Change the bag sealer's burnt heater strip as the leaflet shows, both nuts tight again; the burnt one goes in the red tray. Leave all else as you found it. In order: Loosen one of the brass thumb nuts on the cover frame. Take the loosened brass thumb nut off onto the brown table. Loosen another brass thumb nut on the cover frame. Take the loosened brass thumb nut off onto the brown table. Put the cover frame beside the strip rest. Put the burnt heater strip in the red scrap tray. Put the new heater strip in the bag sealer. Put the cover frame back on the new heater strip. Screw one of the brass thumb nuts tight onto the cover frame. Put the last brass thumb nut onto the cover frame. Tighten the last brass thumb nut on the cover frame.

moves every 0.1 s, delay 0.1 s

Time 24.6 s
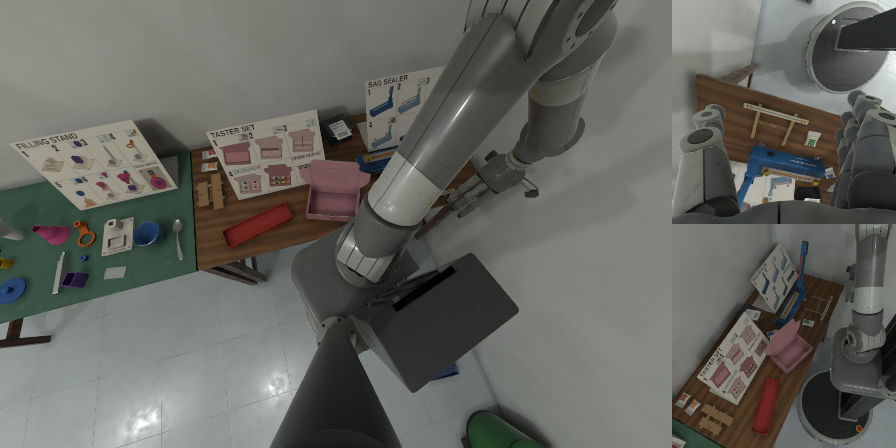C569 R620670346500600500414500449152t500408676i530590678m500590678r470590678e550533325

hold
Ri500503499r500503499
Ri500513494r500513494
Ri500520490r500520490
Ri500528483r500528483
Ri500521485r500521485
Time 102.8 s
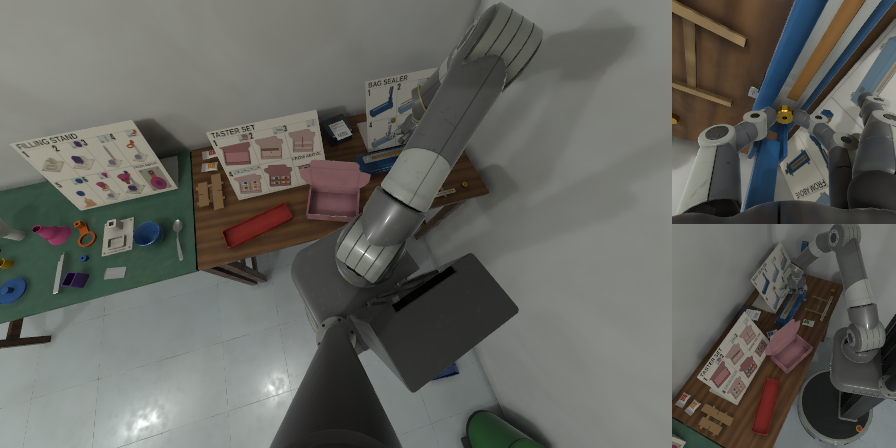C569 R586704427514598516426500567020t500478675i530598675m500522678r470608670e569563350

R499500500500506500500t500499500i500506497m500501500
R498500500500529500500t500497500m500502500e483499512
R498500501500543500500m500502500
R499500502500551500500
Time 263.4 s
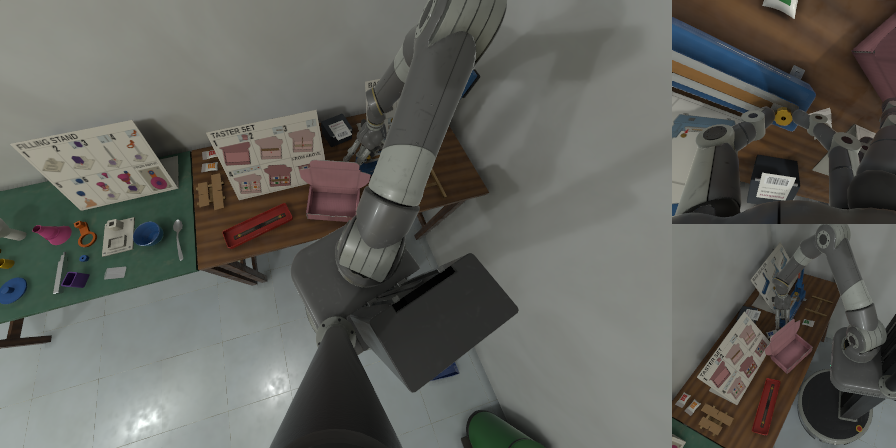C569 R536704413500600500420500440022t500476675i530622659m500521677r470619662e546555356

R499500500500546500500t500511496i500493506m500484494r500495504
R499500501500555500500i500492506r500494504
R500500501500556500500i500492506r500496503e475497504
R500500500500556500500i500492505r500498501
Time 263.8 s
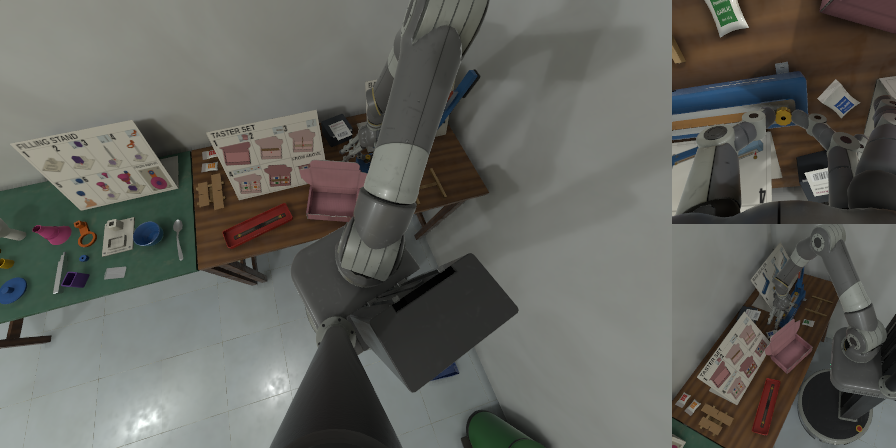C569 R536704413499600500401499514020t500477675i530613666m500520677r470609670e537554357

R501500501500556499500i500492505
R501499501499556500500i500492505r500500499
R501499500500556500500t500510497i500492505
R501500500500555499500i500492504
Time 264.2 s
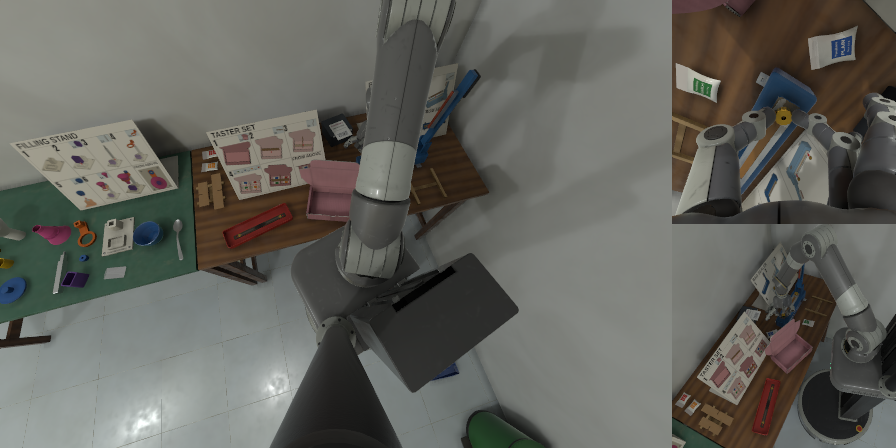C569 R535704413499600500448500586020t500477675i530603672m500520677r470603673e527553359

R502500500500555499500i500493504r500505497
R502500500500556500500
R502500499500556500500i500496502
R502500499499555500500
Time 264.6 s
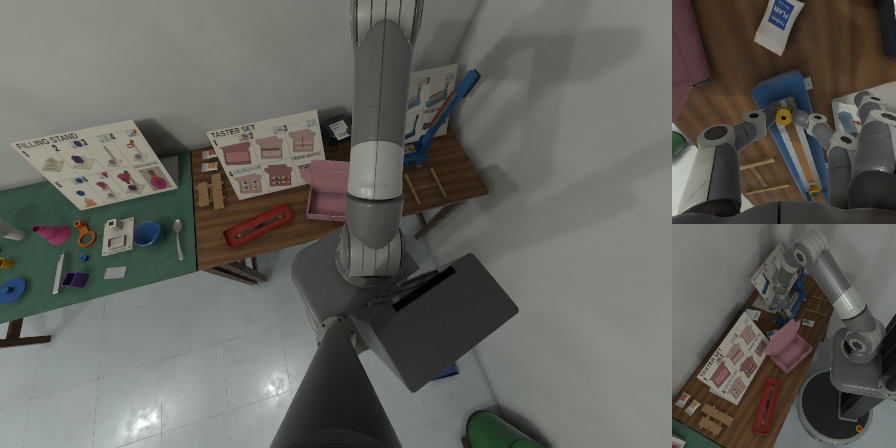C569 R536704413500600500533500594020t500477675i530597676m500520677r470607671e517554360

R502500498499555500500
R502500498500556500500
R501500498500556499500
R501500497499556499500
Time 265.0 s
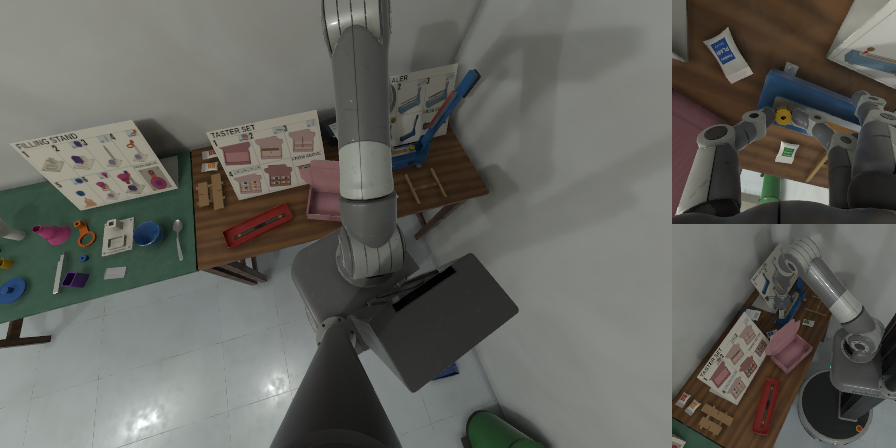C569 R536704414500600500593500535020t500477675i530595677m500520677r470608671e505557361

R501500497499556500500
R501500497500555500500
R500500497500555500500
R500500497499556500500
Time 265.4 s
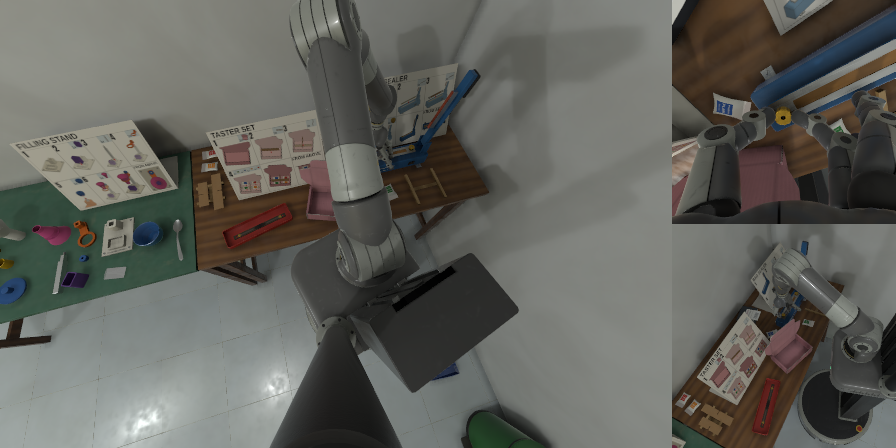C569 R536704413499600501587501451020t500477675i530595677m500520677r470608670e494562362

R500500497499552500500
R499500498500531500500
R499500498500510500500
hold
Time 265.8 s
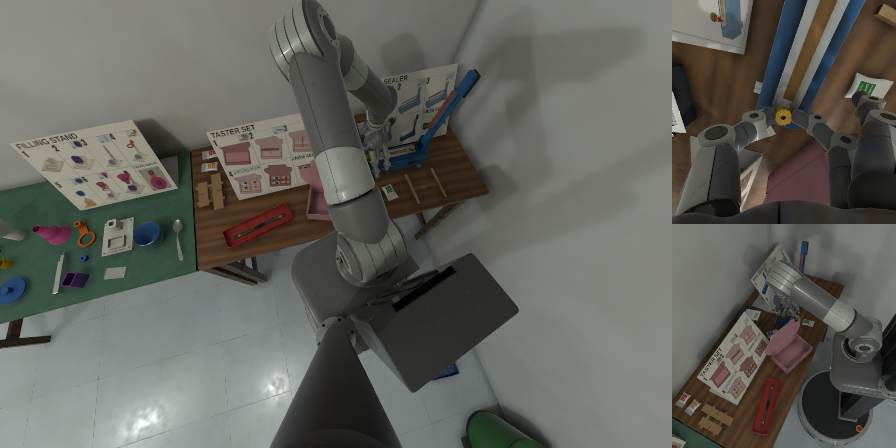C569 R536704413499600501552501415020t500477675i530595677m500520677r470608670e487566362

hold
Rt500508498m500490497
R499500498499494500500t500503499m500496499
R499500498499474500500t500499500m500501500
R499500498500454500500t500498500m500502500
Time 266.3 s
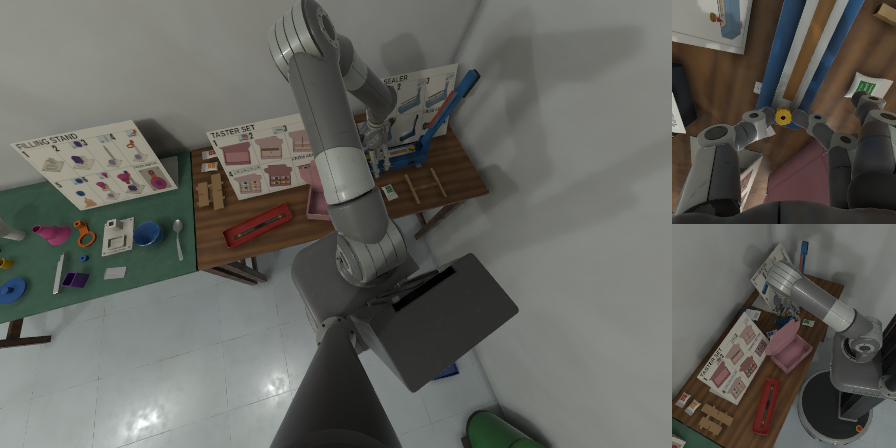C569 R536704413500600500559500420021t500476676i530595677m500520677r470608670e489565362

R500500498500445500500t500498500m500502500
R501500499500443500500
R500500500500444501500
R500500500500444501500
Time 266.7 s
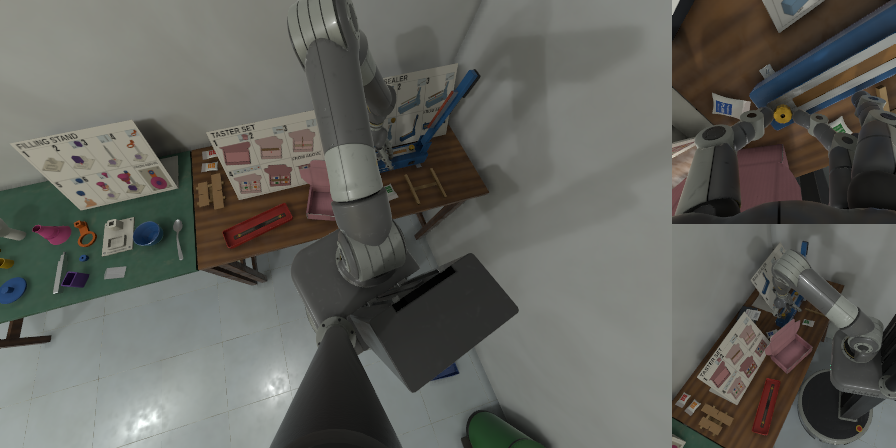C569 R536704413500600500600500491026t500473676i530595677m500522677r470608670e501559362

R500499500500444500500i500507497m500501500r500504497
R500499500500445500500t500499500i500516492m500502500r500508494
R499500500500445500500i500517490r500511492
R500500500500445500500i500512492
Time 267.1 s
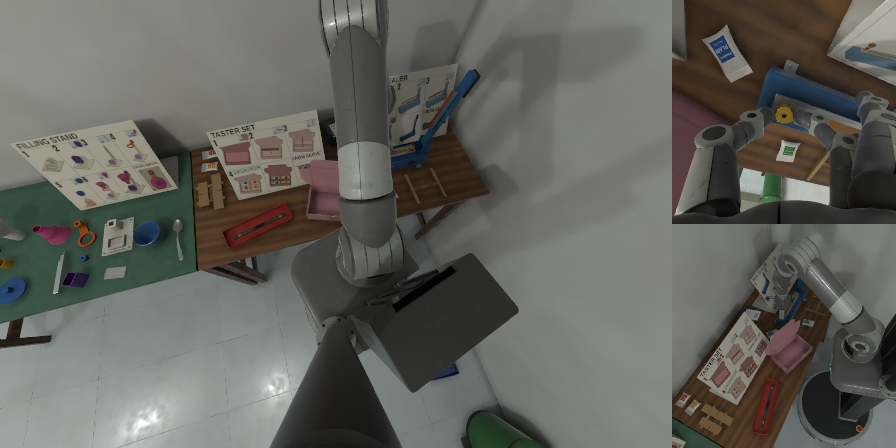C569 R536704413500600500571500571027t500473676i530606671m500524677r470610669e512555361

R500500500500444501500i500509493r500509493
R500500500500444501500i500509493
R500500500500445500500i500509493m500501501r500505495
R499500500500445500500r500504496
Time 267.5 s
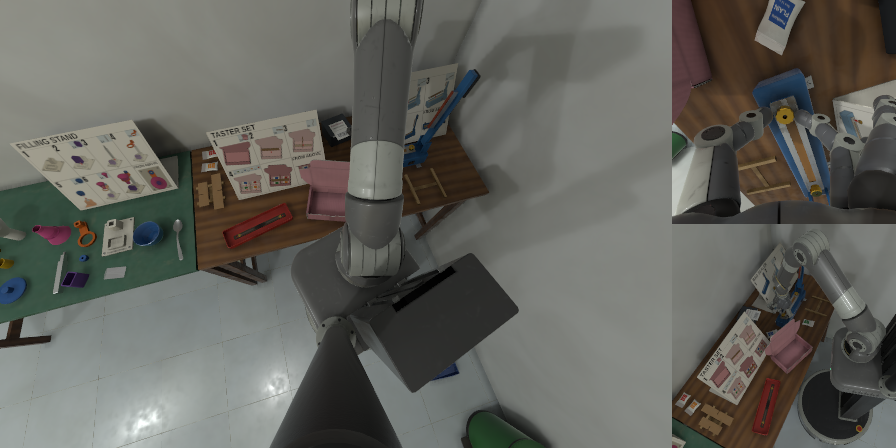C569 R536704413500600500490500600028t500473676i530618663m500525677r470620661e523553359

R499500500500445500500i500504497r500504496
R501499500500445500500i500503498
R500499499500445500500r500505496
R500500499500445500500
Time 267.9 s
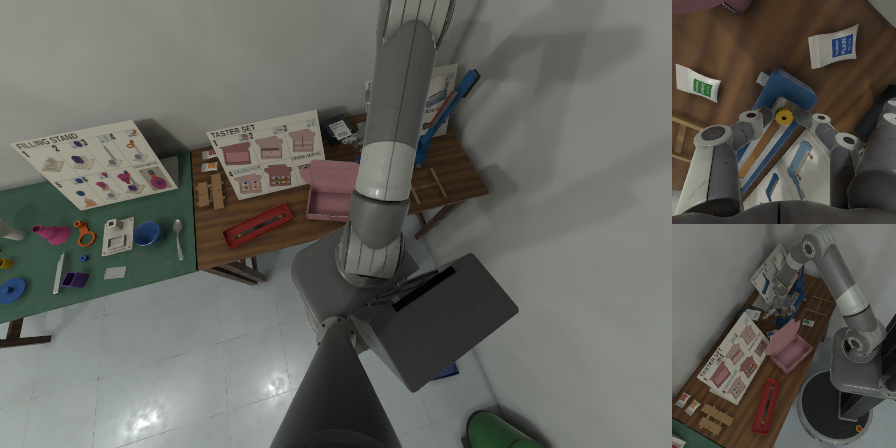C569 R536704413500600500417500556030t500473676i530624658m500526678r470619662e533553358

R500500500500445500500i500502498r500505496
R500500500500445500500t500504500i500502498m500495500
R500500500500445500500t500503499i500501499m500495498
R500501499500449500500t500503500i500502498m500497500
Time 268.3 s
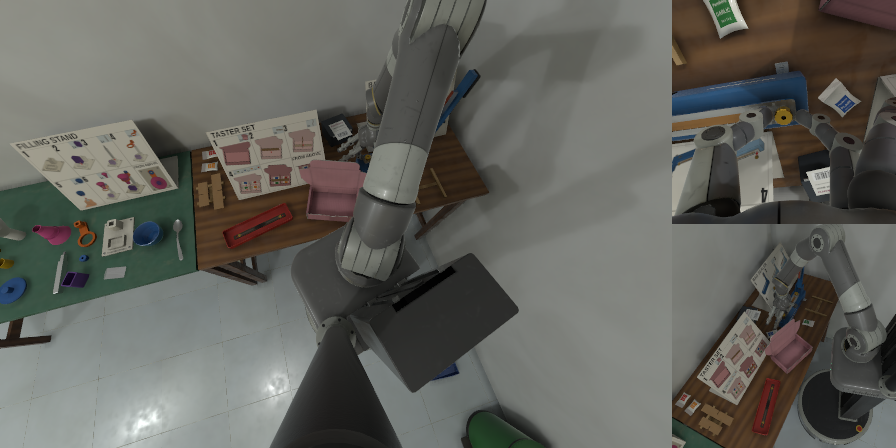C569 R536704413500600500404500473026t500474676i530623659m500523678r470624658e543554356

R500500500500470500500t500503499i500502498m500495499
R500500500500495500500t500507498i500499501m500490497r500496503
R499500500500523500500t500511496i500495504m500483494r500493506
R499500501500546500500i500492506m500485494r500493506
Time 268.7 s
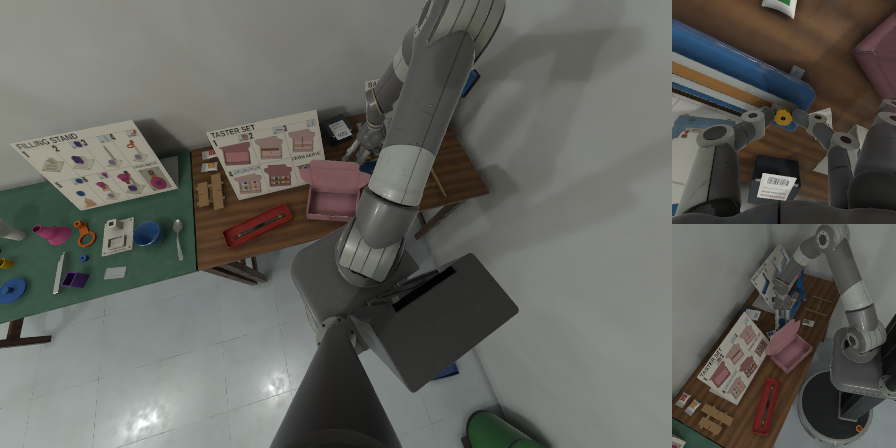C569 R536704413500600500417500445021t500476676i530621661m500520677r470622659e544555356

R499500501500555500500t500511497i500491507m500486495r500492506
R500499501500556500500t500510497i500492506m500487495r500492506
R501499501500556500500i500492505m500488496r500492506
R501500501500556500500t500508498i500496503m500488496r500492505
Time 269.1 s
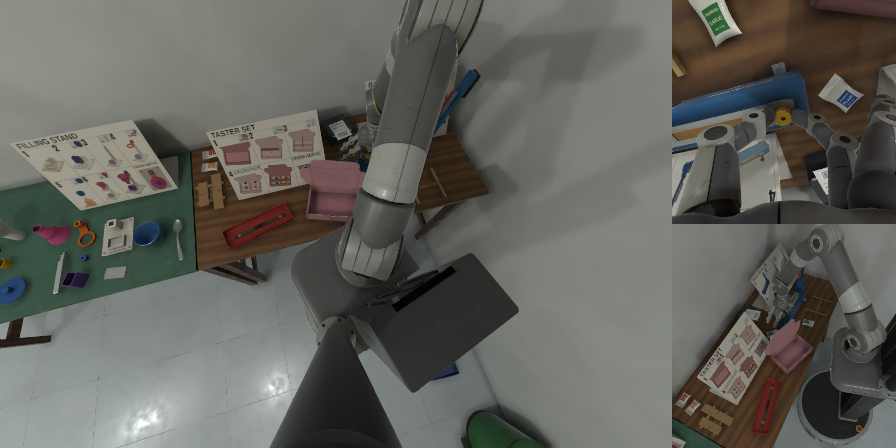C569 R536704413500600500403500526020t500477675i530611668m500520677r470613667e535553358

R501500500500556500500t500507498i500496502m500489496r500492505
R501499500500556500500t500506498i500496502m500490496e474499504
R501500500499556500500t500505498i500498501m500491497r500494503
R502500500499555500500i500496502m500491497
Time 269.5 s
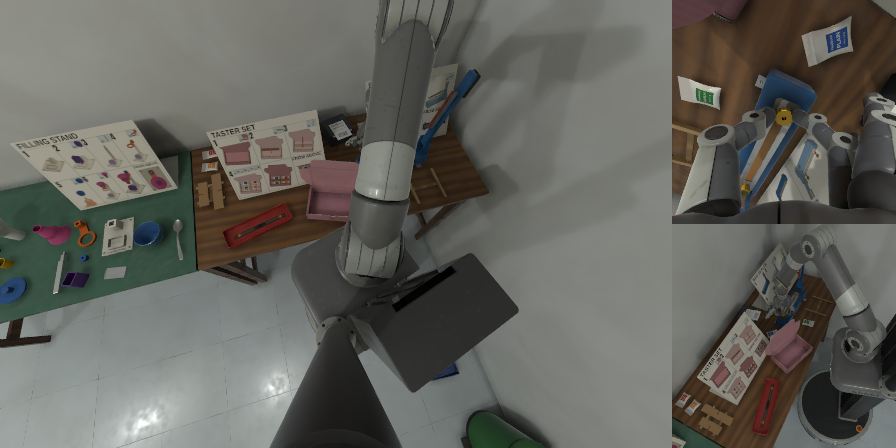C569 R535705413499600500458500591020t500477675i530604672m500521678r470604672e524553359

R502500499500555499500i500495502r500496502
R502500499500556499500i500496502r500495502
R502500499500556500500i500496502m500490497
R502500498499555500500t500506498i500495502r500496502
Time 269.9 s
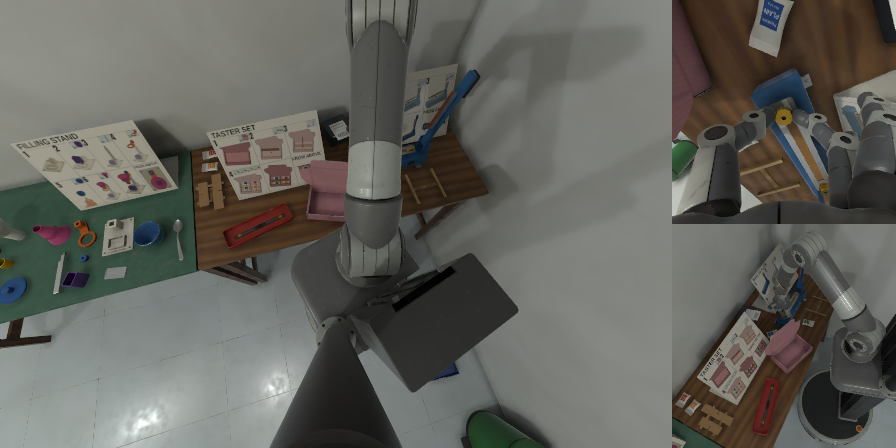C569 R536705413500600500543500590021t500476675i530600674m500521678r470598675e514555361

R502500497499555500500i500496502r500497501
R501500497499556499500i500497501
R501500497499556499500
R501500497500555500500
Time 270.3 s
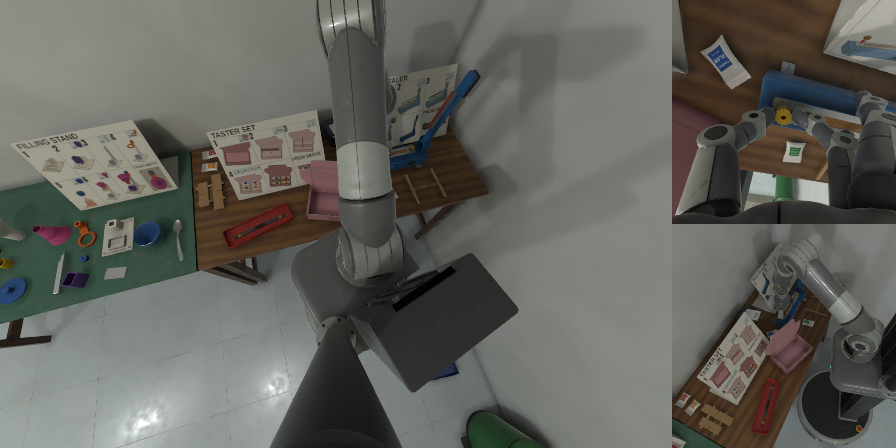C569 R536705413500600500597500525021t500476675i530596676m500520678r470594676e502558362

R501500496500555500500
R500500496499556500500t500505498i500499500m500492497
R499500497499556500500r500501500
R499500497499552499500t500505499i500501500m500494498
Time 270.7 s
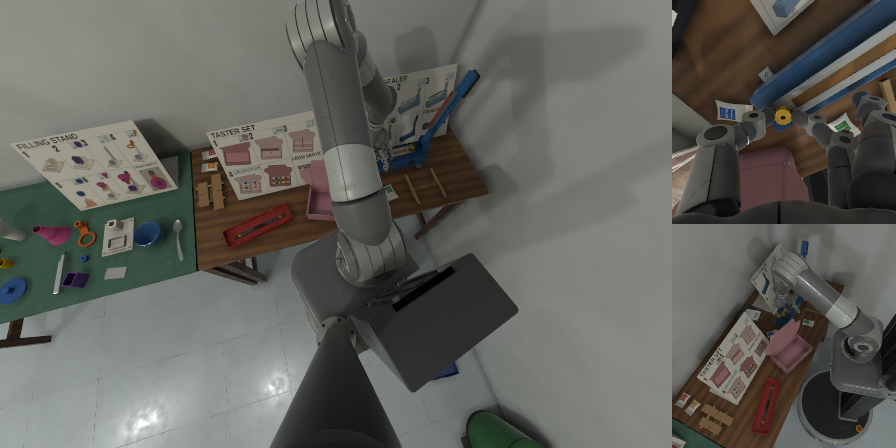C569 R536705413499600500587501451021t500476676i530595676m500520678r470594676e493562362

R499500497500531500500r500502499
R499500498500509500500t500506498m500493497r500501500
hold
Rt500505498i500501499m500494498r500501500
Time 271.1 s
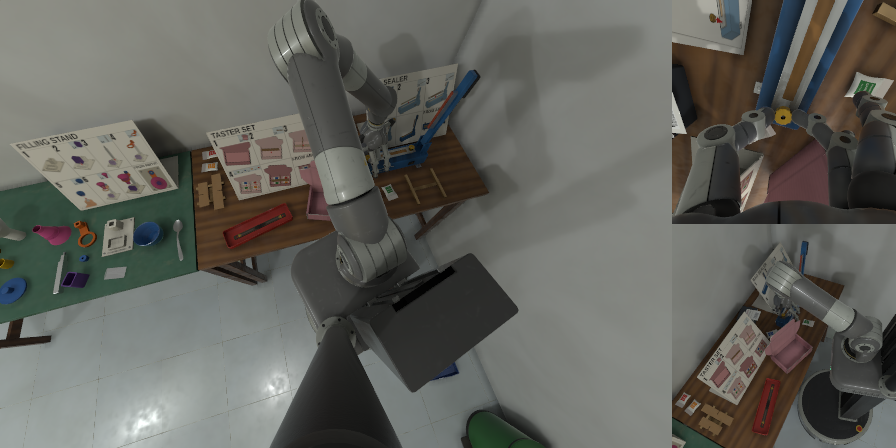C569 R536705413500600500553500415021t500476676i530596676m500520678r470596676e486567363

Rt500504499m500496499r500501499
Rt500501500i500501500m500498500r500500499
R499500497500495500500t500499500i500500501m500501500r500499500
R499500497500475500500t500498500i500499501m500502500
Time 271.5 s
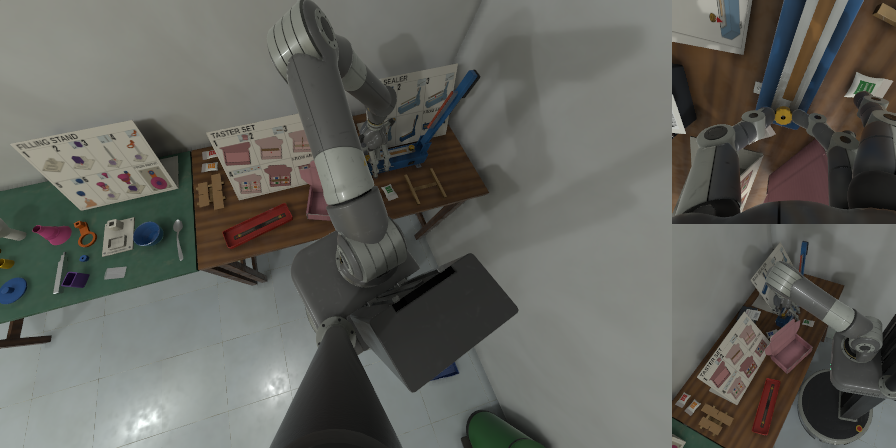C569 R536705413500600500554500416022t500475676i530597675m500521678r470596675e486566362

R500501498499455500500t500497500m500503500
R501500500499446500500
R500500501500444501500
R500499500500444501500i500507496m500501500r500507497
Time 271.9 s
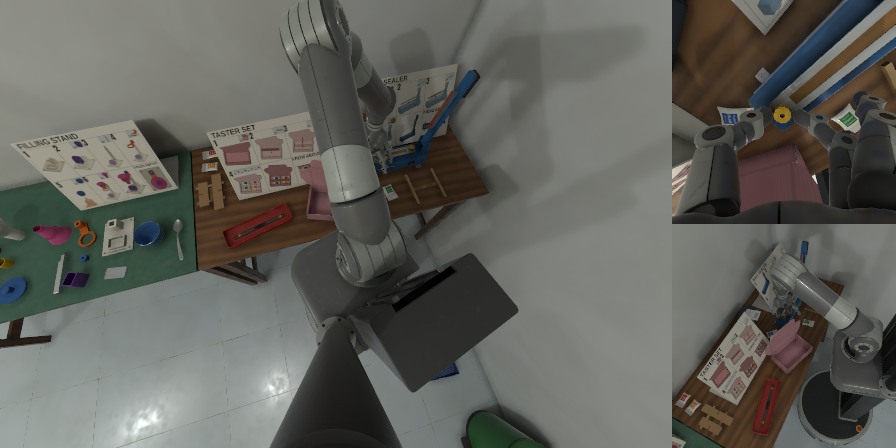C569 R536705413500600500595500470028t500472676i530596676m500523678r470596676e497560362

R500499500500444500500i500516491m500502500r500518490
R500500500500444500500i500520487r500520488
R500500500500445501500i500516489r500516489
R500500500500445501500i500513490r500512491
